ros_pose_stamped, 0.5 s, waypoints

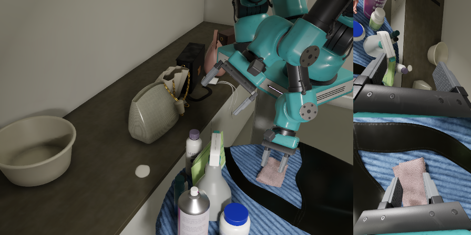R 353 334 194, 45 23 -86, 45 -89 0, 43. L 552 303 485, 71 -12 -69, 36 -78 50, 94. Camera 1018 867 903, -43 -71 -55, -86 52 0
right_pose: {position: {x: 0.3527, y: 0.3339, z: 0.1943}, orientation: {x: -0.939, y: -0.221, z: -0.256, w: 0.060}}
right_gripper: {position: 0.0430}
left_pose: {position: {x: 0.5515, y: 0.3030, z: 0.4846}, orientation: {x: 0.878, y: 0.276, z: 0.349, w: 0.178}}
left_gripper: {position: 0.0940}

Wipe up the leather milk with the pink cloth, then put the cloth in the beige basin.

right_pose: {position: {x: 0.3525, y: 0.3338, z: 0.1774}, orientation: {x: -0.939, y: -0.221, z: -0.256, w: 0.061}}
